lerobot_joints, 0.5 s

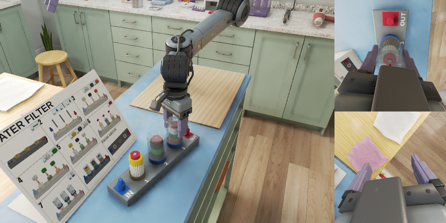R joints -8 2 12 128 23 -92 -17, 429 -382 353, 46 -14 -88, -29 -96 0, 94. L joints -5 -5 5 89 35 -82 137, 375 291 96, -1 0 -100, 3 100 0, 54. Torso joints 758. Base. Camera 839 780 638, -54 -61 -58, -74 67 -1
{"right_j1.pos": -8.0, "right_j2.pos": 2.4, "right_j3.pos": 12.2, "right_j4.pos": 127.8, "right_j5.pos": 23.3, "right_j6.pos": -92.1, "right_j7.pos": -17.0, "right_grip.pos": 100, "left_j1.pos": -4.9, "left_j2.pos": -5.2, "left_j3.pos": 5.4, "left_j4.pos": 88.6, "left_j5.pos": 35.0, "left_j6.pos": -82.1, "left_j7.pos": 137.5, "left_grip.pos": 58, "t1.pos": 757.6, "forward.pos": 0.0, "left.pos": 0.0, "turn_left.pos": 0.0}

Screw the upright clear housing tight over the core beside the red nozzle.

{"right_j1.pos": -8.0, "right_j2.pos": 2.4, "right_j3.pos": 12.2, "right_j4.pos": 127.8, "right_j5.pos": 23.3, "right_j6.pos": -92.2, "right_j7.pos": -17.0, "right_grip.pos": 100, "left_j1.pos": -7.7, "left_j2.pos": -2.0, "left_j3.pos": 7.2, "left_j4.pos": 90.8, "left_j5.pos": 6.9, "left_j6.pos": -83.0, "left_j7.pos": 101.7, "left_grip.pos": 49, "t1.pos": 757.5, "forward.pos": -0.2, "left.pos": 0.0, "turn_left.pos": 0.0}
